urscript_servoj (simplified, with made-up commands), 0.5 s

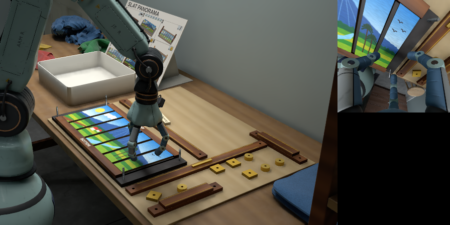R joints 28 3 129 6 43 58, 267 -153 881, -8 2 -100, -1 -100 -2, 69, tips 0 -43 146, 37 21 146, -37 21 146. Torso joints 177. Base. Camera -339 -1172 1561, 51 75 -43, 83 -56 2
servoj([0.4888, 0.0514, 2.2563, 0.1071, 0.7493, 1.0104])
rq_move(130)
set_thumb([0.000, -0.043, 0.146])
set_index([0.037, 0.021, 0.146])
set_middle([-0.037, 0.021, 0.146])
set_torso([0.177])
set_base([0.000, 0.000, 0.0000])

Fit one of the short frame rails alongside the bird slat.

servoj([0.7344, 0.1910, 2.0362, 0.1636, 0.8096, 0.7262])
rq_move(153)
set_thumb([0.000, -0.038, 0.146])
set_index([0.032, 0.018, 0.146])
set_middle([-0.031, 0.019, 0.146])
